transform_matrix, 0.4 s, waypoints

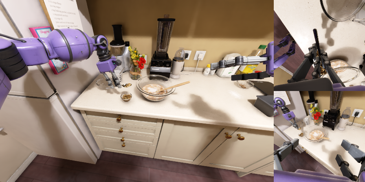R 556 -245 303, 66 53 -54, 46 -85 -27, 128. L 691 215 106, -3 -23 -97, 100 -8 -1, 8. Camera 190 12 454, 79 11 -60, 14 -99 0
right matrix: 0.599 0.460 0.656 0.556 0.075 -0.847 0.526 -0.245 0.798 -0.265 -0.542 0.303; gripper: 0.128
left matrix: 0.076 0.997 -0.028 0.691 0.970 -0.081 -0.227 0.215 -0.229 -0.009 -0.973 0.106; gripper: 0.008

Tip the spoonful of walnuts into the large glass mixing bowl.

right matrix: 0.599 0.460 0.655 0.557 0.076 -0.847 0.526 -0.245 0.797 -0.265 -0.542 0.302
left matrix: -0.051 0.999 0.016 0.708 0.984 0.053 -0.173 0.160 -0.173 0.007 -0.985 0.125; gripper: 0.000
